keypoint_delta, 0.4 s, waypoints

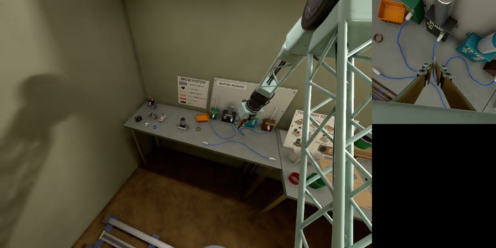R 393 728 741, -5 96 28, 99 1 13, 13. Base. Camera 1588, 0 69 72, 100 0 0

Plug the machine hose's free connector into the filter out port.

R560520532541499509515499490 B500500500
